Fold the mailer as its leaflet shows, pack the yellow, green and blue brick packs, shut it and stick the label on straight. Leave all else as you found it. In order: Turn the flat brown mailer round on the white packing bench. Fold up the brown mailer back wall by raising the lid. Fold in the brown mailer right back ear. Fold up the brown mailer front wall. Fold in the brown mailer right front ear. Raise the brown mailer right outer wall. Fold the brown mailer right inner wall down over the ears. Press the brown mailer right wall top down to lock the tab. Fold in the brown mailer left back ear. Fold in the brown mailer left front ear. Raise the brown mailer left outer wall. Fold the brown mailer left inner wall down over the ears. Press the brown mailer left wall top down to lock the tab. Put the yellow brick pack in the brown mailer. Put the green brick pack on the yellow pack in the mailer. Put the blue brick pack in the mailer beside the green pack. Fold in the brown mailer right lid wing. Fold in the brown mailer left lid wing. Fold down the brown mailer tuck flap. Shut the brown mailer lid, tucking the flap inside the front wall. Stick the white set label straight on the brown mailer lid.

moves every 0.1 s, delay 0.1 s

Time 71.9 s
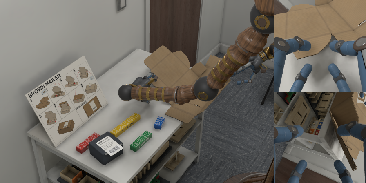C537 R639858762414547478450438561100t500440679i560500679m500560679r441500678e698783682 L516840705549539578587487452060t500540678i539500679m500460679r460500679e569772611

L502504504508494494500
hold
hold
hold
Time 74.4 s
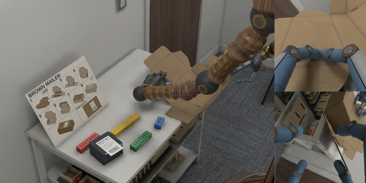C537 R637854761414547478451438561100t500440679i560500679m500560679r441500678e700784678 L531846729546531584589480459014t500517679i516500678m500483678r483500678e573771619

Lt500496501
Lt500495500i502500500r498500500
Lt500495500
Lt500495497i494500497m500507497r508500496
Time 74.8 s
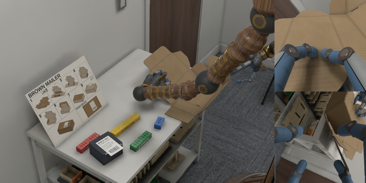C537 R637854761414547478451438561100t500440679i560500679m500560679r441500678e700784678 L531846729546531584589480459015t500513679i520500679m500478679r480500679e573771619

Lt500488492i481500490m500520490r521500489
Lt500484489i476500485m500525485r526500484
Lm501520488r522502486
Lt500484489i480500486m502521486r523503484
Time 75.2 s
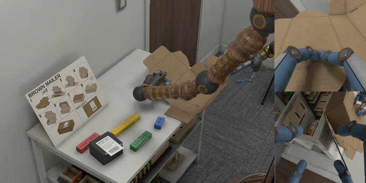C537 R637854761414547478451438561100t500440679i560500679m500560679r441500678e700784678 L531846729546530584589480459004t500509676i512500675m499485676r486498676e573771619

Lr524504484
Lt500484489i479500486m503522486
Li479500485m503522485r525505483
Lt500483489i478500485
L500499499499499500500t500483488i478500484m504523484r526505482
Lt500482488i477500483r526506482
L501499499i476500482m504524483r527506481
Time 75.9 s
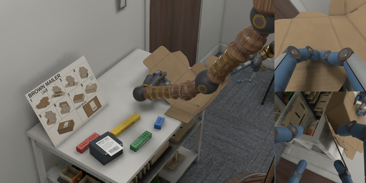C537 R637854761414547478451438561100t500440679i560500679m500560679r441500678e700784678 L531846729546530584589479459004t500509676i512500674m499485676r487498676e573771619

Li475500482
Lt500482487i475500481m504525483r528507480
R500499499 L501499499501500501500
R499497497 L504496497506502505500i474500480m505525483
R498494496 L507492495511503509500i475500482r528507480
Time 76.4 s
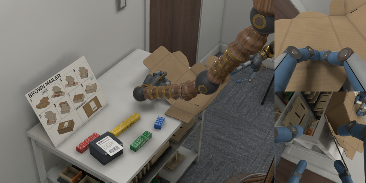C537 R637854760414547478451438561100t500440679i560500679m500560679r441500678e700784678 L532845729546528584589483457004t500509676i511500674m499486676r487498676e574771619

R497493495501500499500 L510491494514503511500
R497492494 L510491494515503511500
R496492492500500499500 L509491494515504511500
R495491491500500499500 L509491494514505511500t500481487r527508480
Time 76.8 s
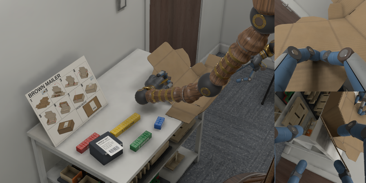C537 R636851758415548479450438560100t500440679i560500679m500560679r441500678e703784674 L535841727547519586588505452004t500509676i510500674m499486675r487499676e576773617

R495490491500500499500 L509492493514505510500
R495490491500500499500 L509492493514506510500i477500483m506523484r527508481
R493490489501500499500 L509492493513506510500
R492490487501500498500 L510493493512507510500
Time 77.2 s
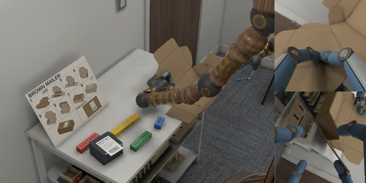C537 R634847755416550479448439560100t500440679i560500679m500560679r441500678e706785669 L539837724552509585581528448004t500509676i510499674m498486675r488499676e575772617

R492490486 L510493492512507509500
R492491486500500499500t500497500i503500500m501503500r496500500 L510493492511506509500
R494495488t500491500i508500500m501510500r491500500 L509495494508504508500m507523485r526508482
R496498489500501501500t500490500i510500500m501513500r489500500 L508496494506502507500
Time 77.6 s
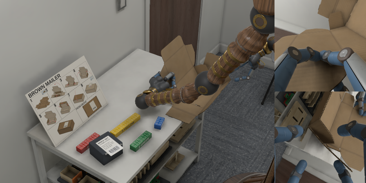C537 R630844749418553480447440560103t500438679i561500679m499561678r439500678e710785663 L543834722558503581571547448004t500510677i510499674m498486675r488500676e574771617

R498500489500502501500m501513500 L508497494505501507500
R498500489500502502500m501510500 L508497494505501506500m508523485r525509482
R498499489 L508498494505501506500
R498500489500501501500 L508498494505501506500
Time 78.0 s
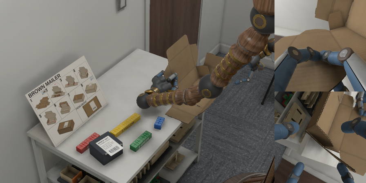C537 R629844745416551482450440562125t500430679i570500679m499575679r430500678e714784659 L546833720559503581566557450004t500510677i510499674m498486675r488500676e578774614

R497499489500502501500m502500500 L508498494505500506500
R497500489500502502500m502498500 L509498494505500507500m509522485r525510482
R494500487500502502500m502497501 L511498492506500508500
R492499486500503502500m501496501 L512499491507500510500
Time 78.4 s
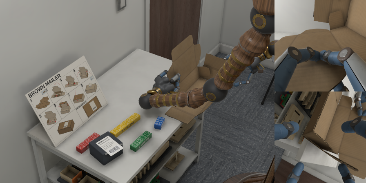C537 R628844741415550484452439563127t500430679i570500679m500576678r430500678e718784654 L549832718559503581559566454004t500510677i510499674m499486675r488500676e584777610

R490499485500503502500m501495501 L513499490507500510500
R491499486500503502500m501495500 L513499490507500510500
R494499491500502502500 L508500493505500506500t499480486m510521485r524511483
Rm501496500
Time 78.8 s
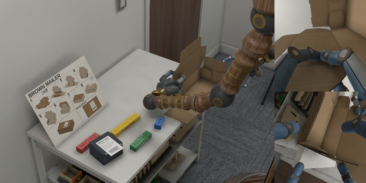C537 R624843735413547488457438566123t500430679i570500679m501572679r430500678e721782650 L554831714558504581549578461004t500509677i510500674m499486675r488500676e590780605

Rm500497500
Rm500497500
R498499499t500503500i497500500m500496499r503500500
R493499499500499498500t500505500i495500500m500495499r505500500
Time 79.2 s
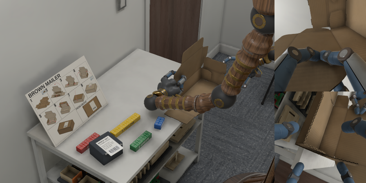C537 R623843735412547488458438566121t500430679i570500679m500570679r430500678e721782650 L555831714559504581548579462004t500509677i510500674m499486675r488500676e590780605

R487499500501499497500t500501500i499500500m500499500r501500500 L501501498500501500500
R483498500501498497500t500507499i490500499m500490499r510500499 Lt499480486m511521486r523512484
R482498500500498497500t500515498i479500497m500478497r521500497 L501501499500501500500
R483498500500498497500t500523496i468500493m501468493r532500493
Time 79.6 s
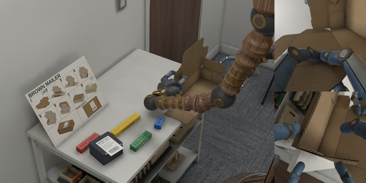C537 R618843735414550487454439565108t500436678i563500678m499564678r437500678e719783652 L555831714559504580548579461004t500509677i510500674m499486675r488500676e589780606

R483498500501498496500t500524494i468500490m500466490r532500490 L501500498500501500500
R486499500501498496500t500511497i487500496m500482495r513500496 L502500498
R488499500501498497500t500498500i507500503m500502501r497500502 L503500499500501500500m511520487r523513484
R488500500500497497500t500491502i518501506m500512504r488500504 L504500500500502500500
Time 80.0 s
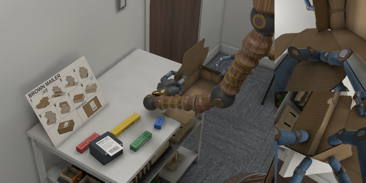C537 R612843736417554486450440563066t500454675i535498671m500539672r460500673e717784655 L554831713560504580547579461003t500509677i510500674m500487675r488499676e589780606

R488500501500497497500t500487503i522502506m501518506r483500505 Li473497479r523515484
Rt500490502m501516505r486500503
R496500499500499499500t500494501i509501501
Rt500497501i506500501m501506501r494500501 L504500500i472498478m511519487
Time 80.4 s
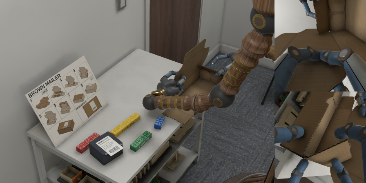C537 R609843737419557484447442561097t500440678i556500678m500556678r444500678e714784657 L555831713561504579547579460003t500510677i510500674m500487675r488500676e589779606

Rt500497501m501504501r495500501
R500501498500500498500t500501500i499500500m500499500r501500500 Lt500482487i477499482m511516489r520514486
R494501498501500492500 L501500501500501500500t500485490i481499486m511512492r516512490
R488502497502500486500 L500501502t500487492i484500489m510509494r513511492
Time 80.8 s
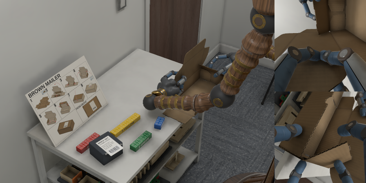C537 R609843736421559484445443561103t500438679i559500678m501560678r440500678e714784658 L555831713561504579547579460004t500510677i510500674m500487675r488500676e588779606

R487502497503500483500m500498500r501500500 L499501502t500489493i486500490m509507496r510510494
R490503497504500481500t500507499i495500499m500494499r505500499 L500501502500501501500t500490494i491500494m507506496r509509495
R491503497504500481500 L500501502i492500495m506506497r508509496
R492504498503500481500i495500499m500495500r506500499 Lt500491494i492500495m506505497r507508496
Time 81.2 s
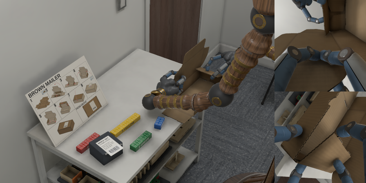C537 R605844736438578488433455559098t500439678i556500678m500557677r442500678e710785661 L554831714562504578545579460005t500510677i511500674m500486676r487499676e587779608

R494505498503500481500t500506500i497500500r507499500 L502501501t500491495i493500496r506508497
R495505498503499481500r507498499 Lt500492495m506504497
R498506498503499482500t500506499i498500500 Li494500496m506504498
R499506499502500484500i498500500m499497500r508497499 Lr505508497
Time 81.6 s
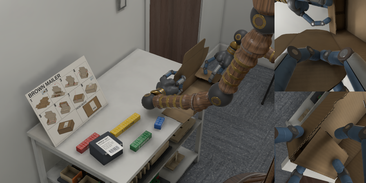C537 R603846735461592493423472557092t500442679i552500677m500553677r444501678e703785666 L554831714562504578545580460005t500510677i511500674m500485676r487499676e587779608

R501505499502500486500t500508499i495500500m499494500r510497499
R502505499502500487500t500508499i494500499m498492499r511497498
R503508499502500486500t500509499i493500499m498490499r512497498 L502501501500500500500
R503510499502500485500t500509498i492500498m497489498r514497497
